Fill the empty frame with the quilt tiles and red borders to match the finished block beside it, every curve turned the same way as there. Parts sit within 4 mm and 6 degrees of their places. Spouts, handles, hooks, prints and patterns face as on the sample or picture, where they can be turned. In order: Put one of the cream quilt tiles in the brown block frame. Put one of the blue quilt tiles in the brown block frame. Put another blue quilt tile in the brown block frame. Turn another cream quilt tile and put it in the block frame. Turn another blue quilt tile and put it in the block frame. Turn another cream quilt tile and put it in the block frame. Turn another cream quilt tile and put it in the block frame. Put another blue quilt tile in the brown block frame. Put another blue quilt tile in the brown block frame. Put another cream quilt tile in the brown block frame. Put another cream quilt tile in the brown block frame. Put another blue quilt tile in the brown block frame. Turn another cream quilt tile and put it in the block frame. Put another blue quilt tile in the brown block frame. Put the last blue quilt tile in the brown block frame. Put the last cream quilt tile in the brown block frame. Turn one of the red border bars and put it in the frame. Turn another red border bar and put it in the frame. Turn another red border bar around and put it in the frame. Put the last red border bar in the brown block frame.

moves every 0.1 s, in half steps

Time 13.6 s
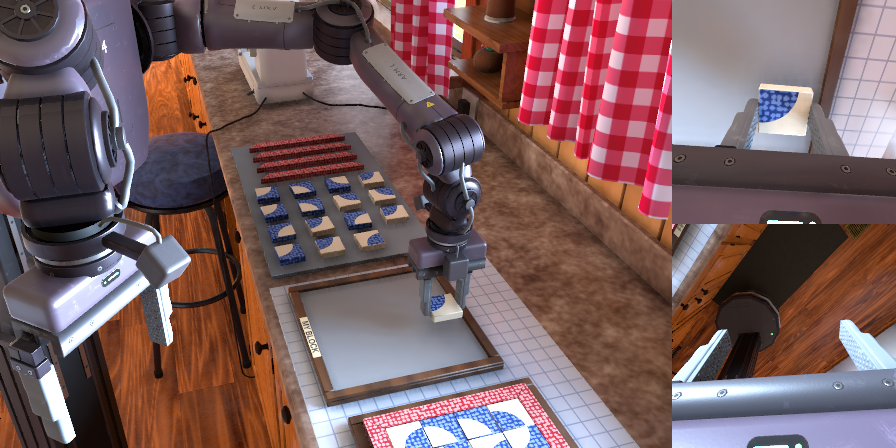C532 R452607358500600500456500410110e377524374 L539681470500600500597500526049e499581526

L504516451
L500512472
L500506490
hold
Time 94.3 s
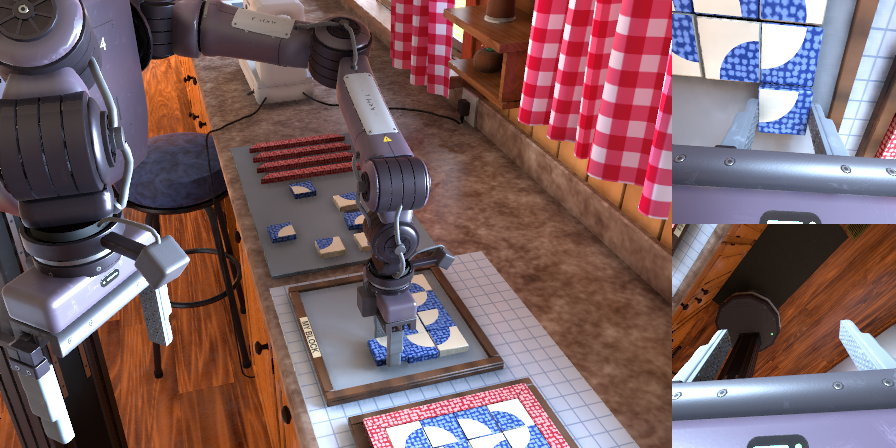C532 R452607358500600500456500410110e377524373 L516688455500600500526500404049e497589521

L500510503
L499506502
hold
hold
hold
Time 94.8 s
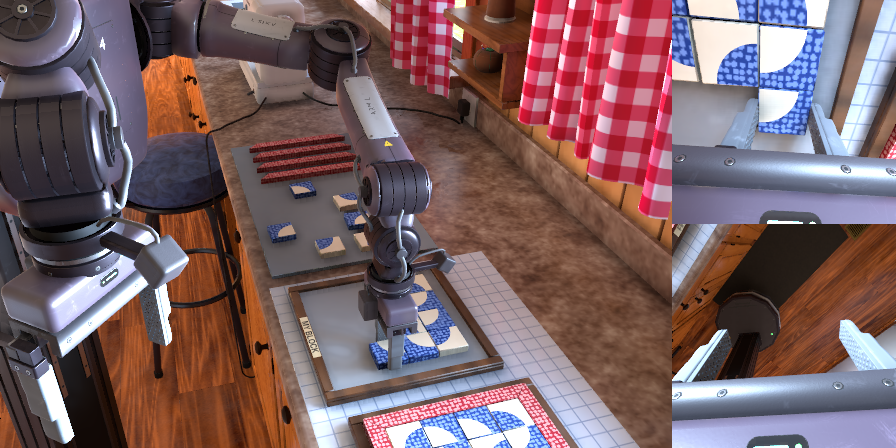C532 R452607358500600500456500410110e377524373 L516689455500600500526500404049e497590521

L500500503500500500511
hold
hold
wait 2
L497500503
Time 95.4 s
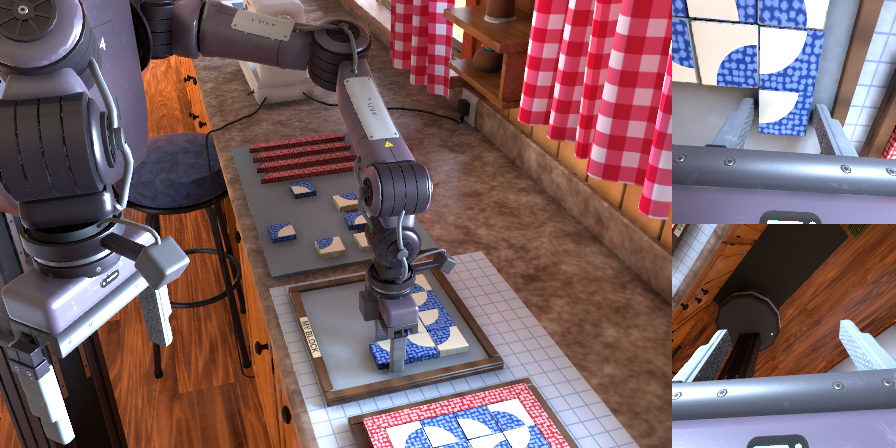C532 R452607358500600500456500410110e377524373 L516689455500600500526500404060e497590521

L497492503
L496482505
L494472513
L490464528
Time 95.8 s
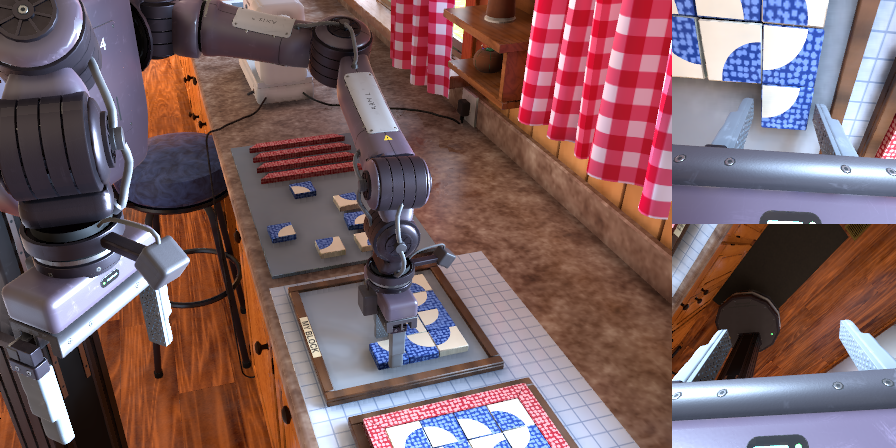C532 R452607358500600500456500410110e377524373 L516686456500600500526500404060e498588523

L483462548
L477468569
L472480586
L472492594
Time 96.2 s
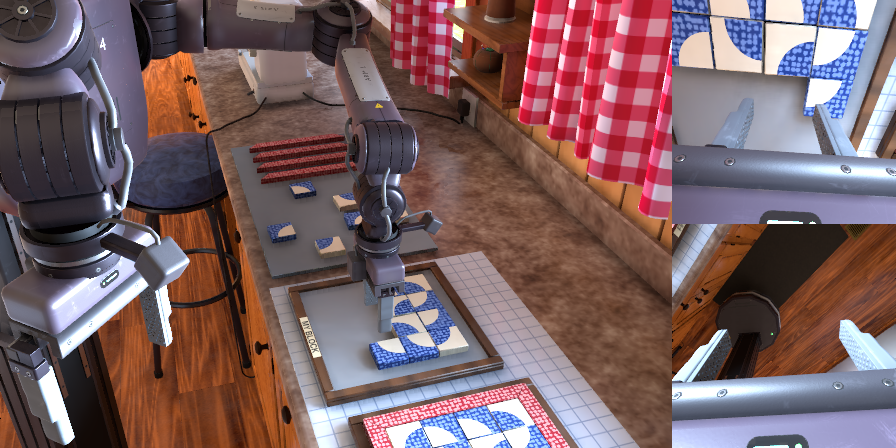C532 R452607358500600500456500410110e377524373 L511680470500600500526500404060e498585538

L469498594500498500500e483488582
L468500595
L468498595
L468500595
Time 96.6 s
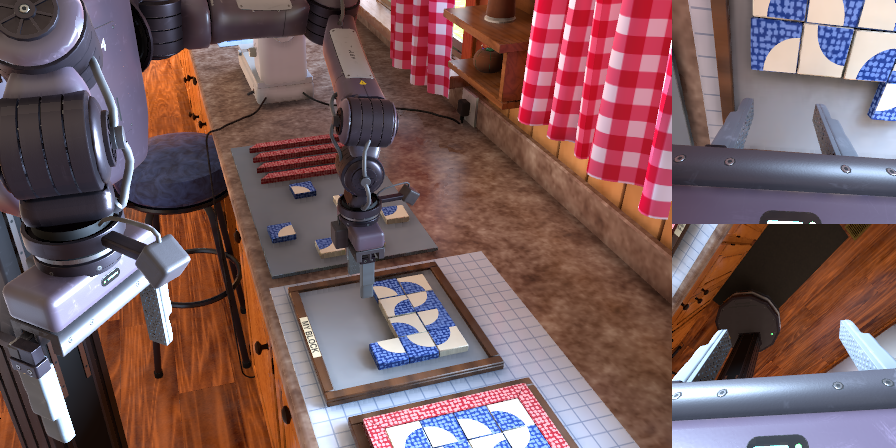C532 R452607358500600500456500410110e377524373 L505679491500600500527500404060e492583559

L468500595
L468500595
L469502594
L469506594
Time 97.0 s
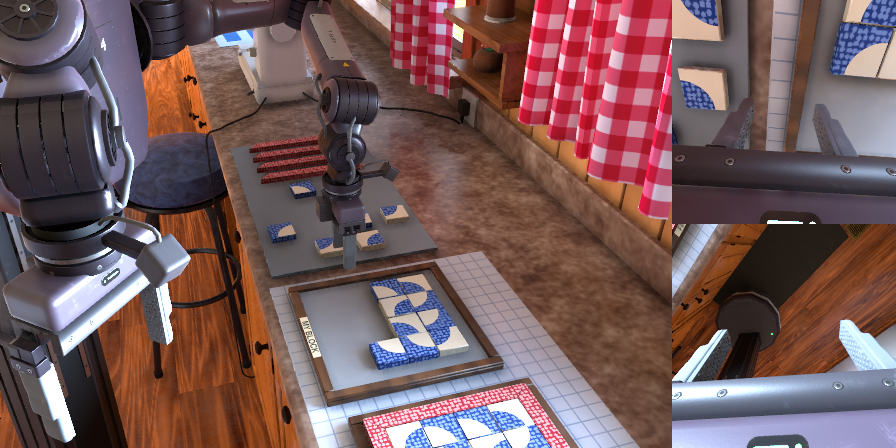C532 R452607358500600500456500410110e377524373 L498680512500600500527500404060e480582577

L468512588
L472516578
L479518560
L485514540
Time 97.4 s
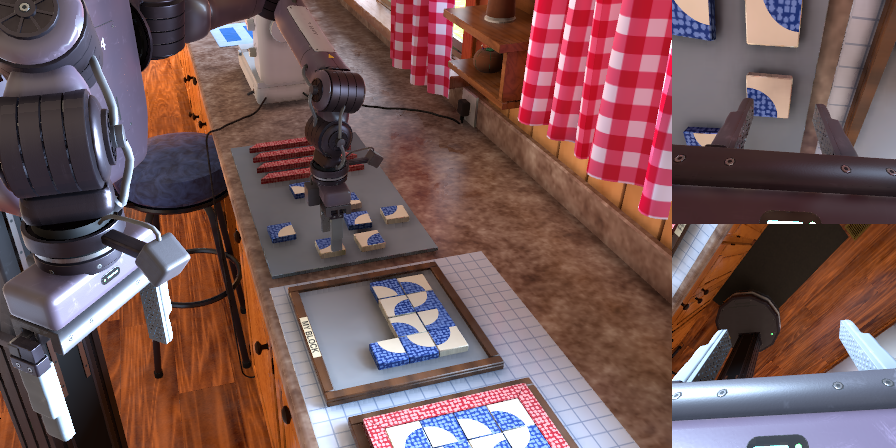C532 R452607358500600500456500410110e378524373 L493683529500600500527500404060e466581590

L492508522
hold
hold
hold
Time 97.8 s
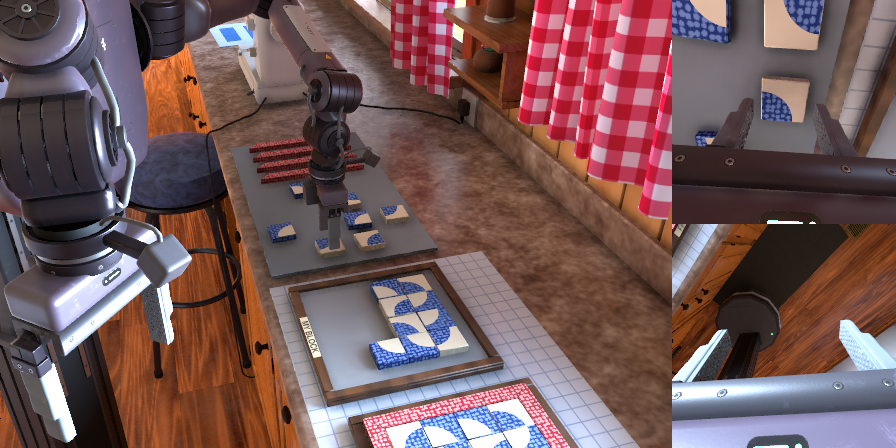C532 R452607358500600500456500410110e378524373 L492684532500600500527500404060e464580591

hold
L497510500
L497520500
L497520500
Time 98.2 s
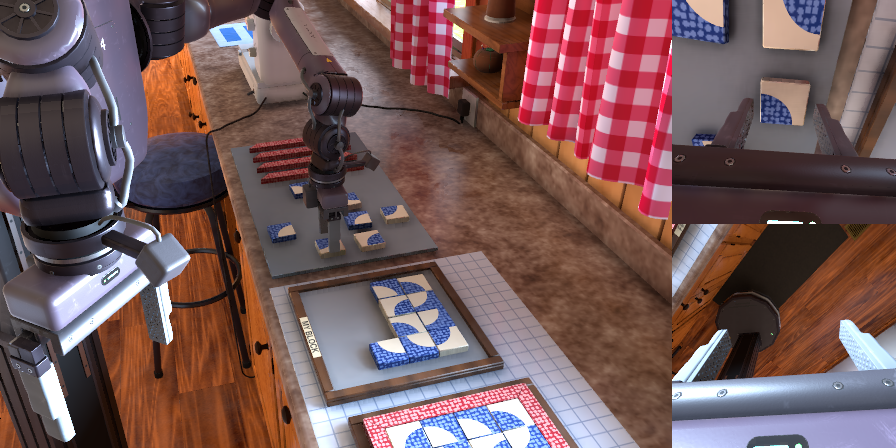C532 R452607358500600500456500410110e378524373 L492687532500600500527500404060e465581591

L497516500500498500500
L497508500
hold
hold
L497498500500500500484
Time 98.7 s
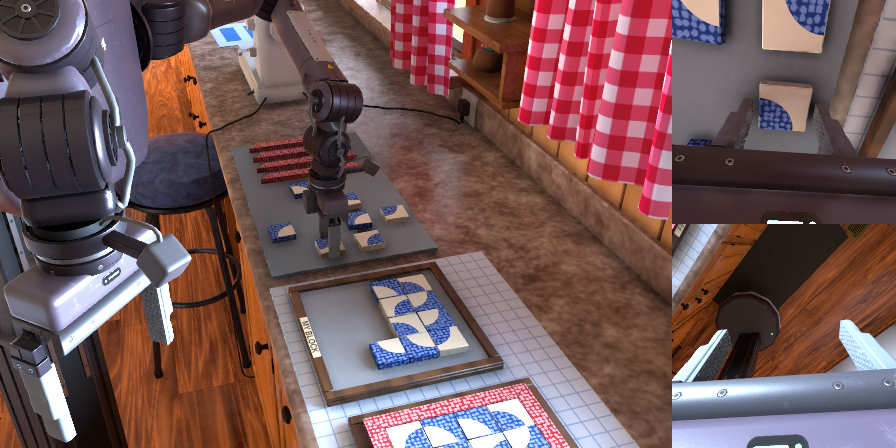C532 R452607358500600500456500410110e378524373 L492689532500600500528500404060e466581590

hold
hold
hold
hold
hold
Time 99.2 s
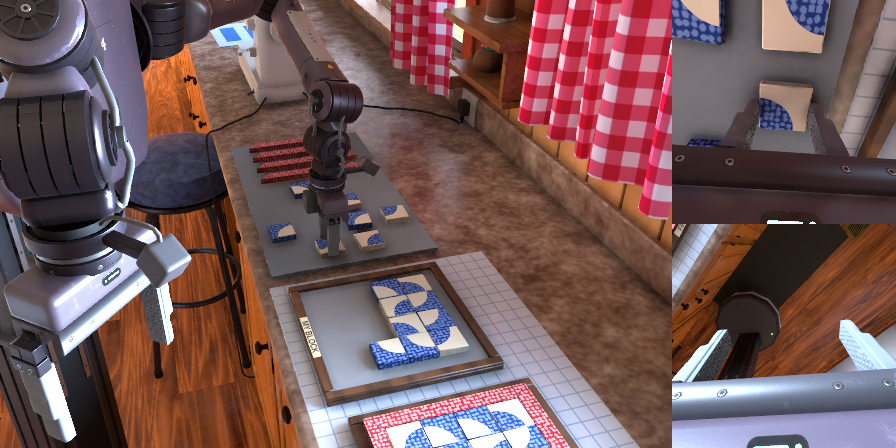C532 R452607358500600500456500410110e378524373 L492689532500600500528500404049e466581590

hold
hold
L498494499501500498494
L498484499
L500472490
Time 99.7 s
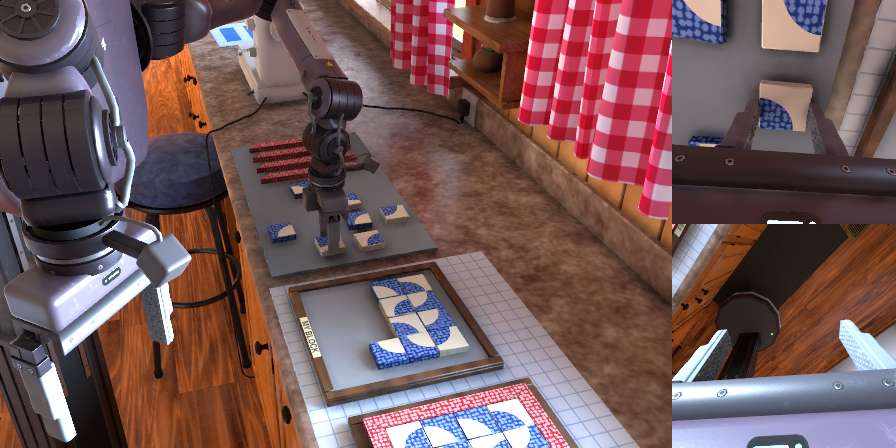C532 R452607358500600500456500410110e378524373 L492687531500600501528500404049e465581590

L505462475497500500500
L513460456
L518468437497502500500e549500463
L522478420496502499500e562500447
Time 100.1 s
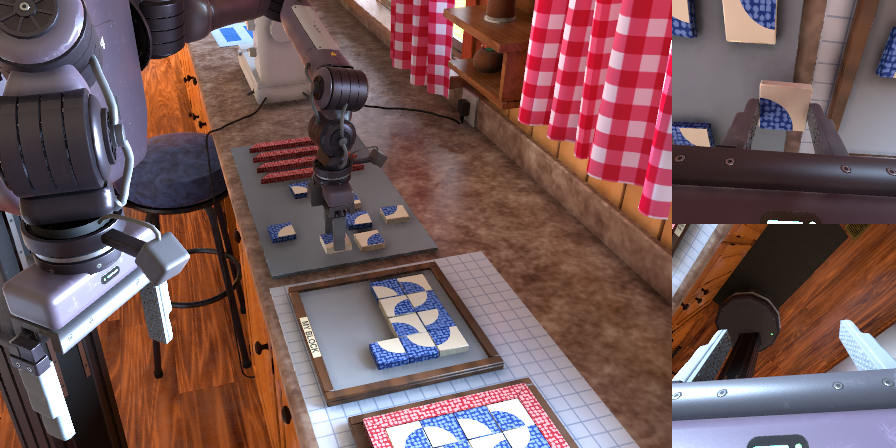C532 R452607358500600500456500410110e378524373 L495679520500600498527498404049e471581586

L526490412497500497500e567504438
L526498410497500497500e566506430
L524498408494500498500
L526498410494500498500
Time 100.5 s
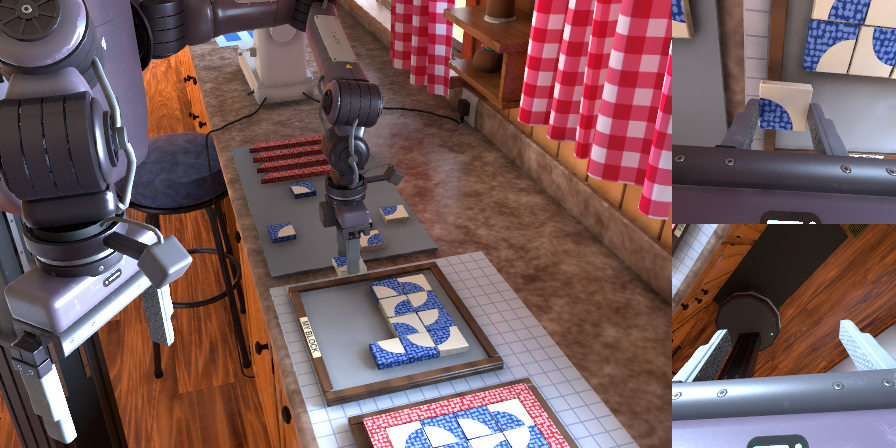C532 R452607358500600500456500410110e378524373 L502679500502600495527495404049e484582572

L524498411496500499500
L526500410496502499500
L527504411494502498500
L526508415494500498500
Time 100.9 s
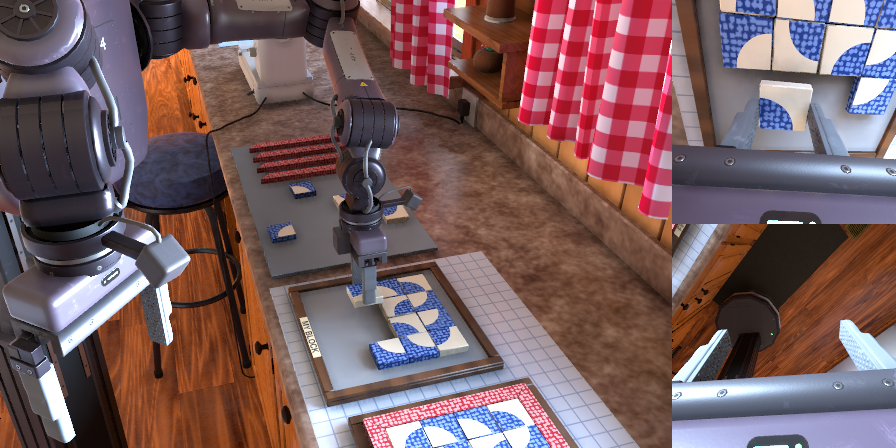C532 R452607358500600500456500410110e377524373 L508680480502600492527492404049e493584556

L521512424
L515512442497500497500
L509510464
L504506483
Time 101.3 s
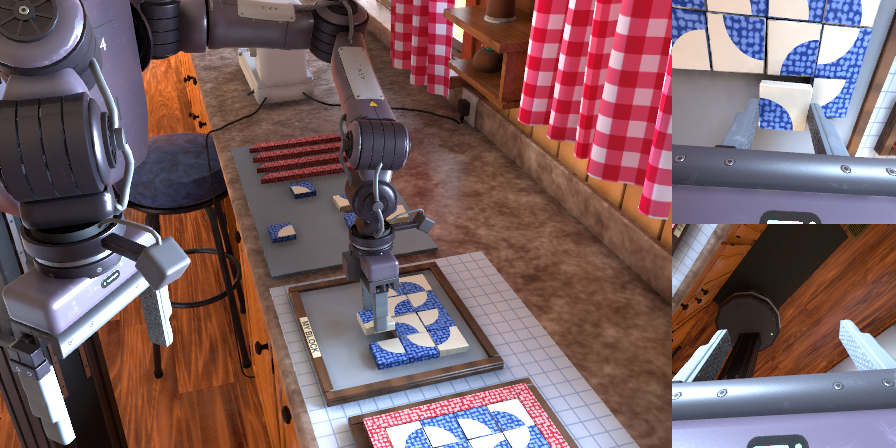C532 R452607358500600500456500410110e377524373 L511682468503599490527490404049e496587544

hold
hold
hold
hold
hold
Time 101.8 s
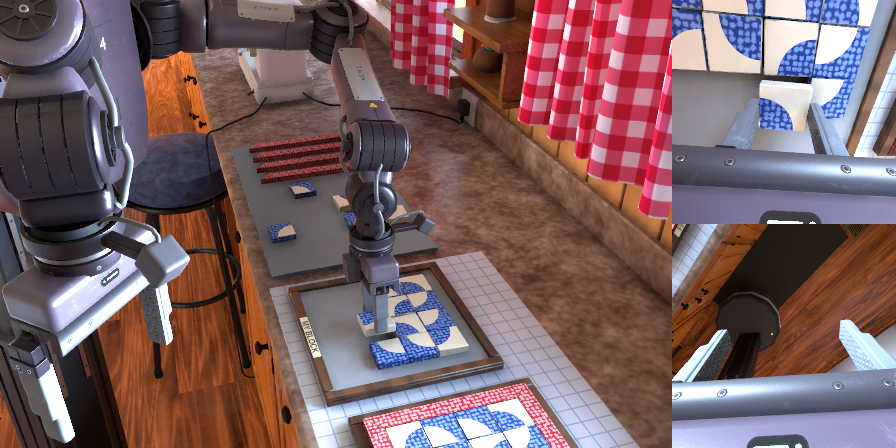C532 R452607358500600500456500410110e377524373 L511683468503599490527490404049e497587543

hold
L501500506
Le501494498
hold
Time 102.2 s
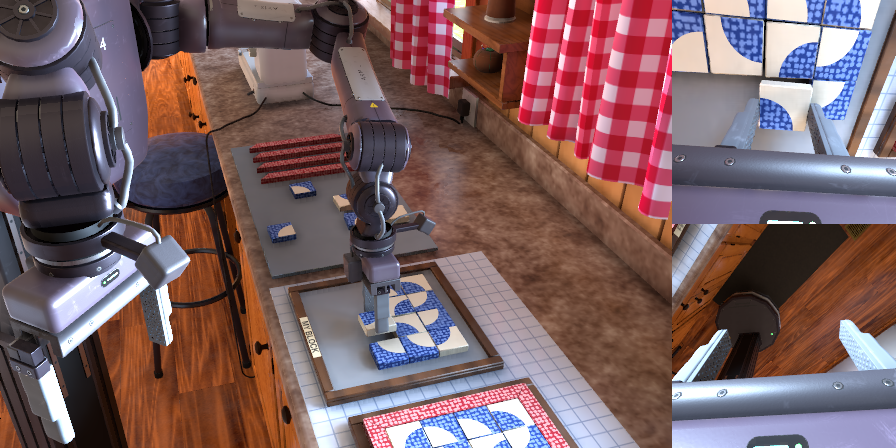C532 R452607358500600500456500410110e377524373 L512683468503599490527489404049e497586543

hold
hold
L497508500
L497518500
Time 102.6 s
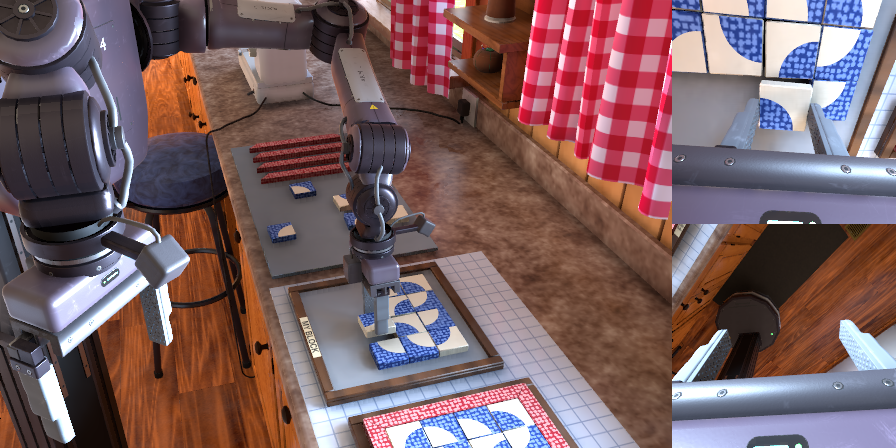C532 R452607358500600500456500410110e377524373 L511684468503599490527490404049e497587543

L500520500
L503514500
L500510500
L499506502
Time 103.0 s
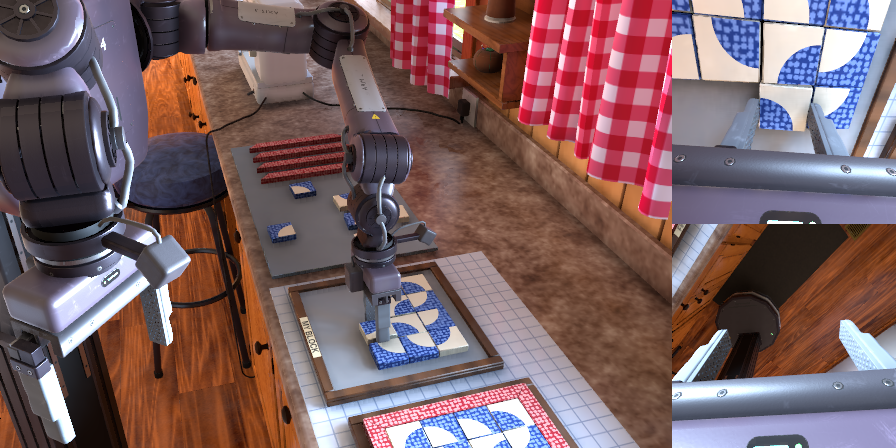C532 R452607358500600500456500410110e377524373 L512687468503599490527490404049e497588541

hold
L499500502
hold
hold
L499500502499500502511
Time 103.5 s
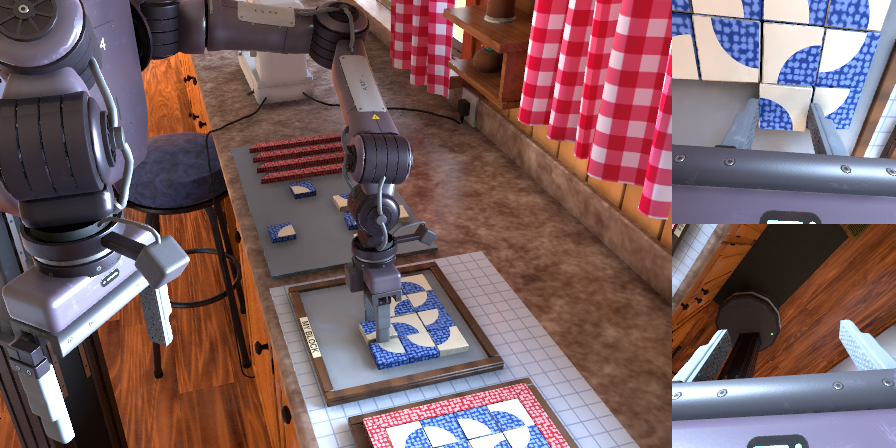C532 R452607358500600500456500410110e377524373 L512687468503599490527490404049e497588541

hold
L499500502498500499500
hold
hold
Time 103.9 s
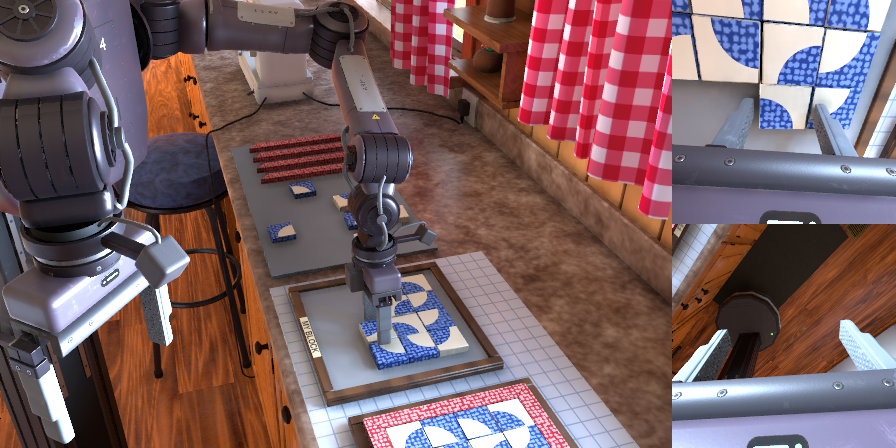C532 R452607358500600500456500410110e377524373 L512688468503599490527489404060e497589542

L499500502
L498494506
L497486510
L496476523
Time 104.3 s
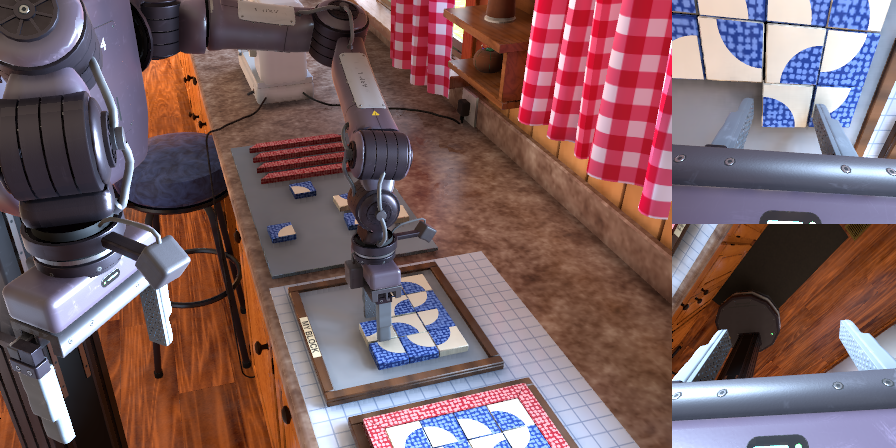C532 R452607358500600500456500410110e377524373 L512686469503599489526489404060e496588543

L494470545502498501500
L491470568
L490474588503500500500
L488482599503500500500
